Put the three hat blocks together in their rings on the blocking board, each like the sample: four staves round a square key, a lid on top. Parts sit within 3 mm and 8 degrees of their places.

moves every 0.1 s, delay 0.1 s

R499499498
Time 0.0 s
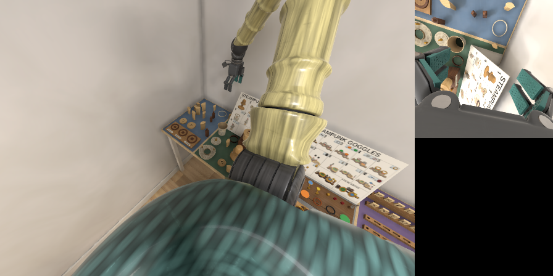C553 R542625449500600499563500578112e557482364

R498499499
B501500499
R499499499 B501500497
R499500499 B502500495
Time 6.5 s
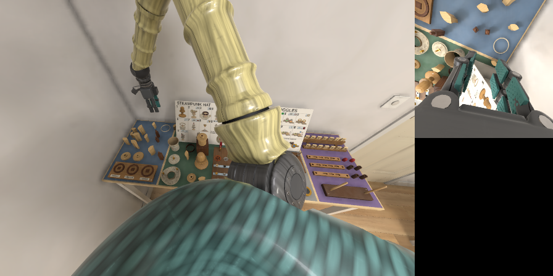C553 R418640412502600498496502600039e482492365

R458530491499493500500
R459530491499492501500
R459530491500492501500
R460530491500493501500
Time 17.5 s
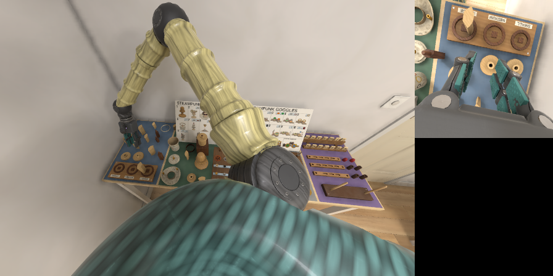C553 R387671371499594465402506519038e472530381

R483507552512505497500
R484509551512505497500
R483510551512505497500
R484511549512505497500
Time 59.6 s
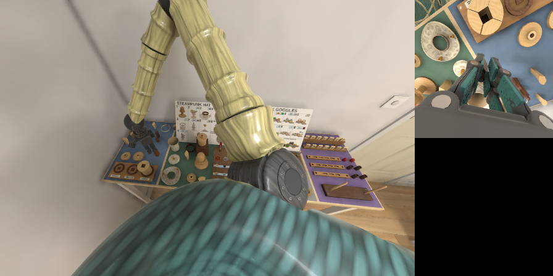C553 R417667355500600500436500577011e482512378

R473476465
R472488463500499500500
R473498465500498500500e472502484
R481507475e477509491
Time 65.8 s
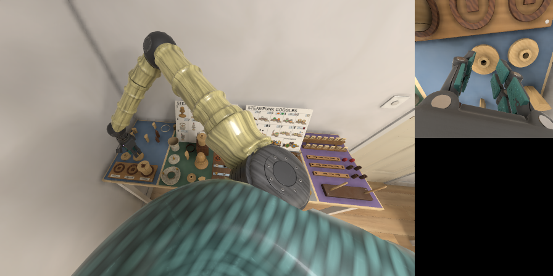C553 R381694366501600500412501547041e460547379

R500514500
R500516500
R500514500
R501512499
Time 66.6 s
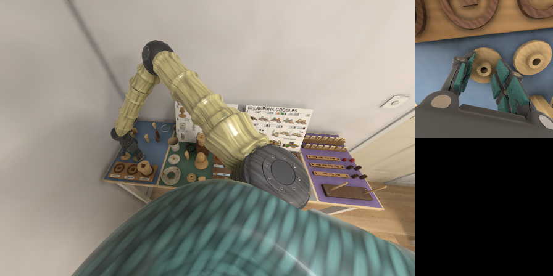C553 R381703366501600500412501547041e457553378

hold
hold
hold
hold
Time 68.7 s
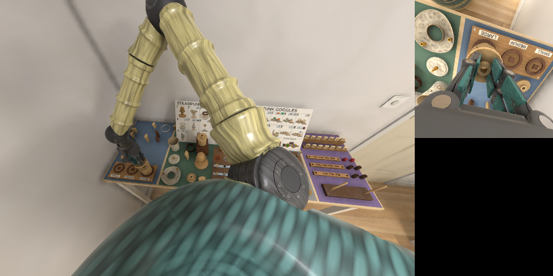C553 R405671338502600498401502510023e471521378

hold
hold
hold
R500503501
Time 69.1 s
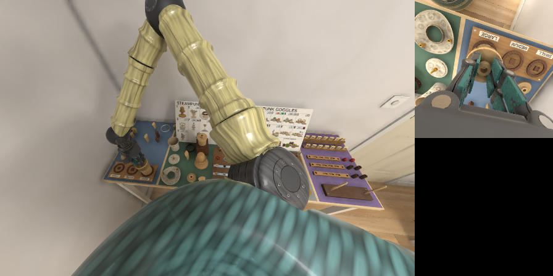C553 R405672338502600498401502510023e471522378

R500506501
R500507500
R500506499
R500507499
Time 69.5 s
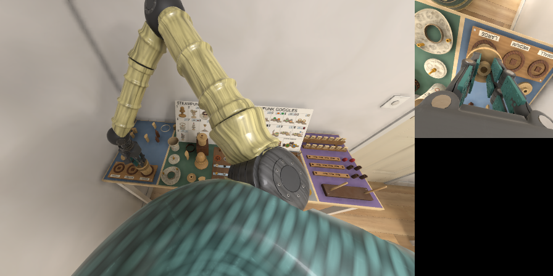C553 R405674338502600498401502510023e470523378

R500508500
R501509500e500508504
R501510500e499509504
R500509500e497507501
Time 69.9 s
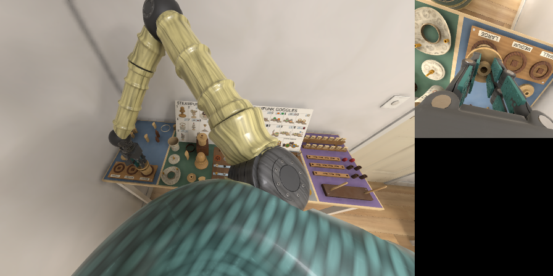C553 R405678338502600498401502510023e469526378

R499507499e497505500
R500504499e498503500
Re499500500
R500501500499499500500
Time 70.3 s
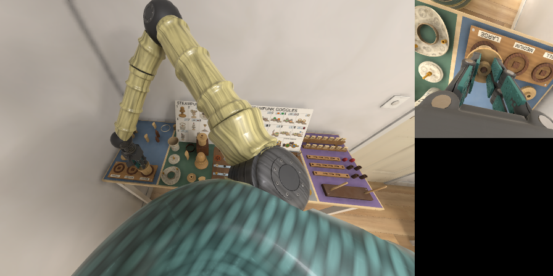C553 R405681338502600498401502510023e468528378

hold
R500501500500500500500
hold
hold
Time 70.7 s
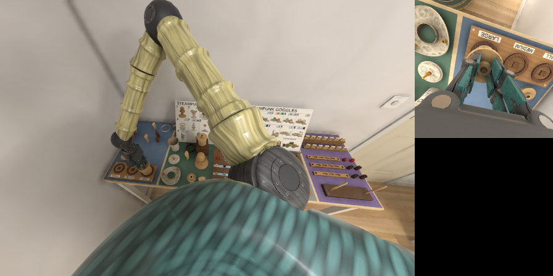C553 R405681338502600497400502509023e468528378

R500501500500500500514
R500501500500500500506
hold
hold
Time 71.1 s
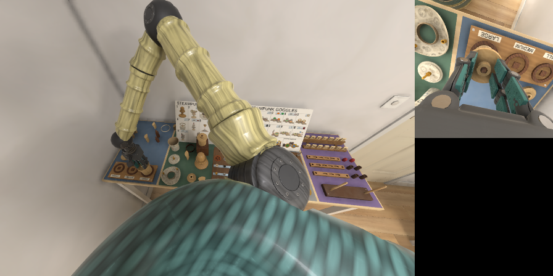C553 R405681338501600497400502509036e468528378

R500499499
R500492500
R500483501
R498475508
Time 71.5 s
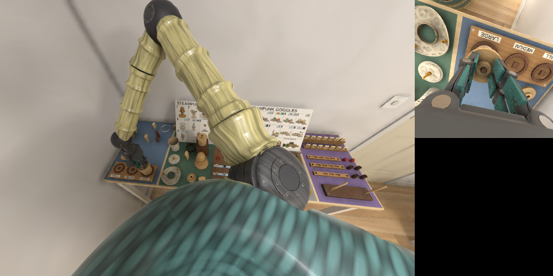C553 R405680338501600498400502509029e468527378

R496473517500499500507
R492483531500497501500e522499511
R488496543500497501500e520511515
R487505549500497501500e516518515
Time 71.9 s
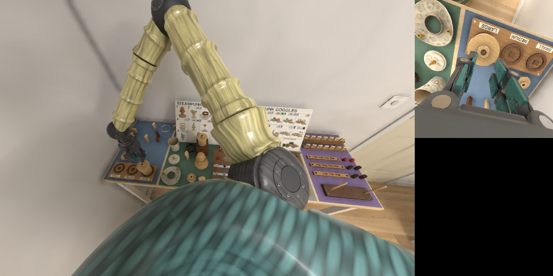C553 R403670346501600498400501507036e476523381

R487509549501497501500e512519513
R488511548501497501500e510521512
R487511547501497502500e508521511
R487513548501497502500e506523510
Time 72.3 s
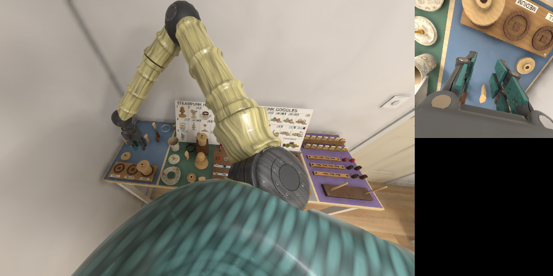C553 R398674367500600498400500503036e482531387

R487514547501496502500e503523508
R488516544502497502500e502524507
R489515539502497502500
R492513528
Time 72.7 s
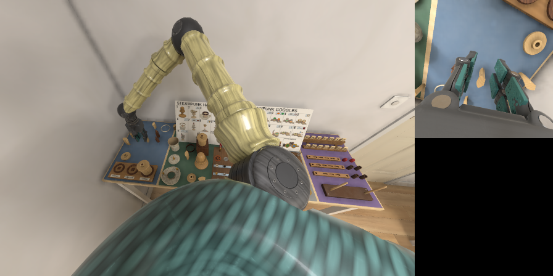C553 R392680387498600499400498498036e484542391

R495510518
R498506508
hold
hold
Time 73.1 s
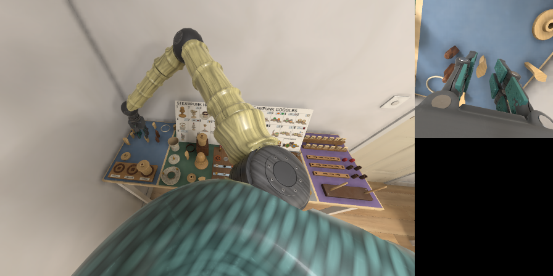C553 R390685396497600499400497496036e483548392

hold
hold
R499500499
hold
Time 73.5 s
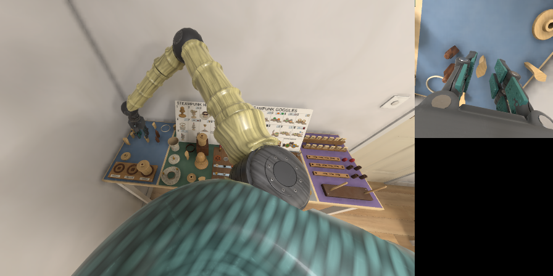C553 R390685396496600500400496496036e483548392

hold
hold
R500507499500499500500
R500514499
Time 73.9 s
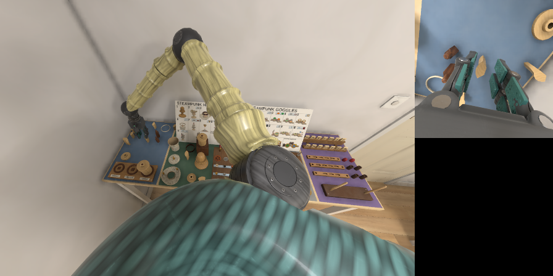C553 R390685396496600500400496496036e483548392

R500518499
R499517500
R500514500
R500510499
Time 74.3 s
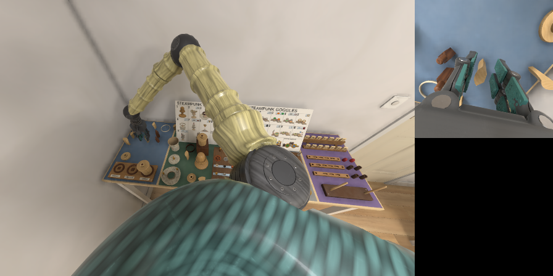C553 R390691396497600499400496495036e480552391

R500505499
hold
hold
R500499500500500500479
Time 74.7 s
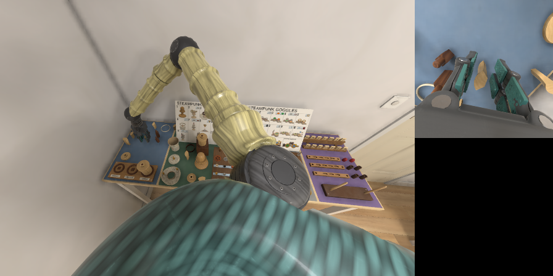C553 R390694395496600499400496495036e479554391

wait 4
R500499500500500500494
hold
hold
hold
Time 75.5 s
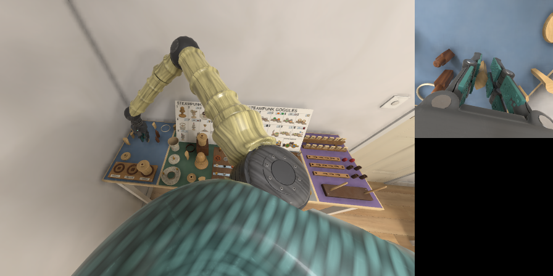C553 R390694396496600499400496495020e479554391

R499494496500503500500e502496500
R498488491500506500500e501491499
R495487481500514500500e493484494
R493490471500523500500e484480489
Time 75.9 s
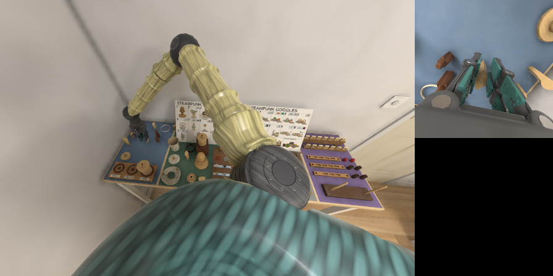C553 R389691393496600500400496502020e480552391

R490492464500529500500e476478484
R490493461500531500500e473477481
R491494460500531499500e470478478
R491494461500531500500e470478476
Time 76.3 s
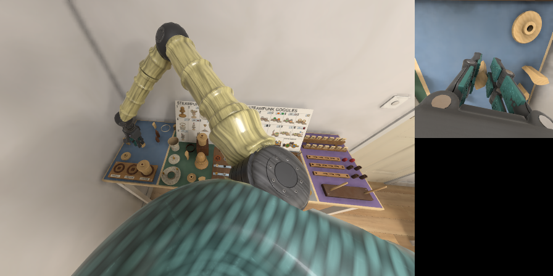C553 R385688378496600502410496544020e471542385

R490495461500531500500e469480474
R490496460500532500500e469481472
R490496460500532500500
R491496461500532499500
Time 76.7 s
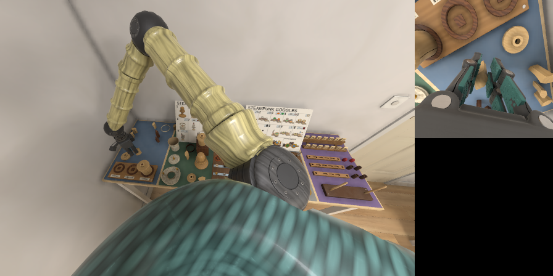C553 R381686361497600504440496580020e457533373

R491496461500531500500
R491498462500531500500e470487465
R491499463500530500500e472491466
R492501466500527500500
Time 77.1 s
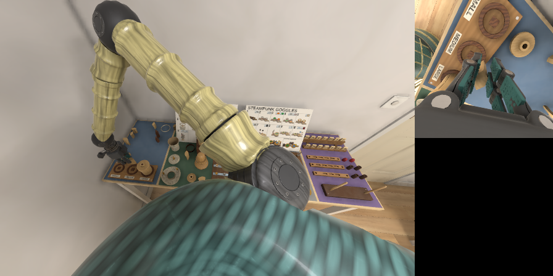C553 R378685347499600505477495597020e443526358

R494504475500519500500
R496506485500512500500
R498505494499506500500
hold
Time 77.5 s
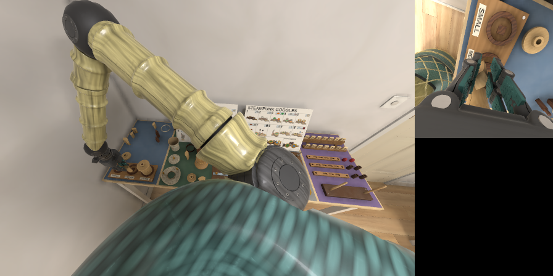C553 R375687336501600505508495600020e434524347

hold
hold
R500502499
R500505500
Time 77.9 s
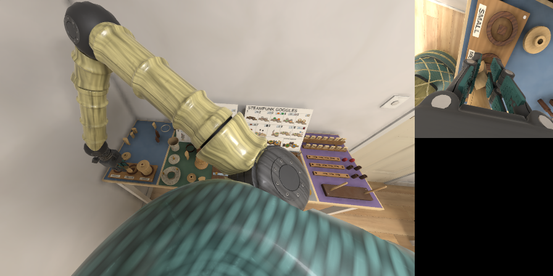C553 R375687335501600504509496600020e434525347

R501506500
R501506500
R500505500
R500504500
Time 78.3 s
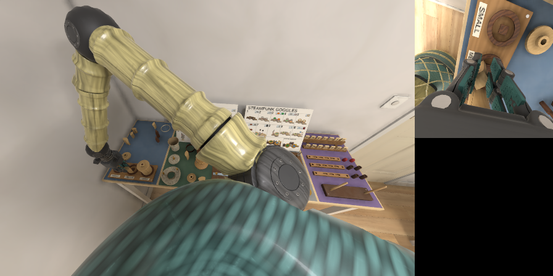C553 R375690335501600504509496600020e433527346

R500504500
R500505500
hold
hold
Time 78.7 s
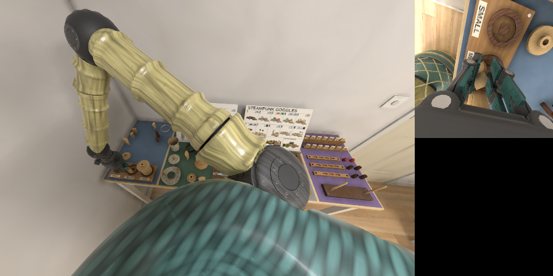C553 R375691335501600505509495600020e432528346

hold
R500500499500500500515
R500500499500500500506
hold
hold
